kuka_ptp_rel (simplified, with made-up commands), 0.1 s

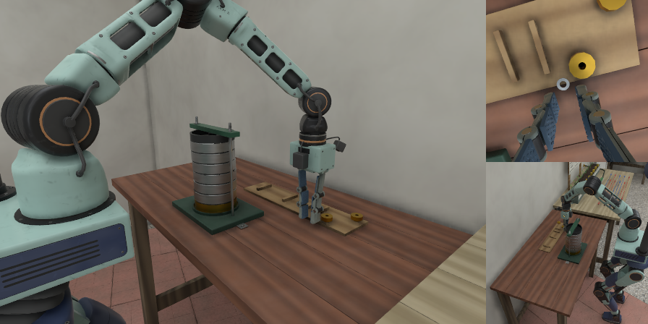R joints -15 49 -37 97 38 47 -38, 543 -102 34, 0 0 -100, -1 -100 0, 26. Torso joints 319. Base. Camera -24 -561 373, 59 76 -27, 79 -62 -2

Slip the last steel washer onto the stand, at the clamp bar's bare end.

PTP_REL {A1 0.12, A2 0.21, A3 0.16, A4 -0.04, A5 0.11, A6 -0.18, A7 -0.07}
